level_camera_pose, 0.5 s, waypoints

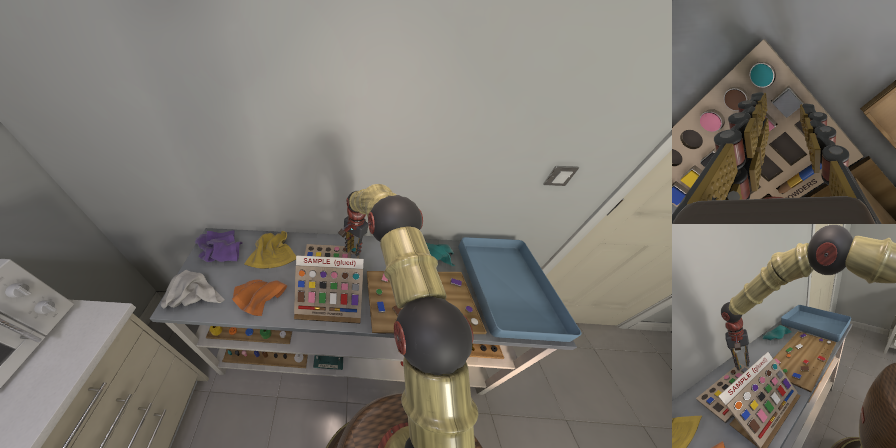R 82 872 739, 0 100 1, 74 1 -67, 31. Base. Camera 1742, 0 69 72, 100 0 0
R520718435500600501574501433031 B500500500

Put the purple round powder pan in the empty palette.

R563716410500600500571500429031
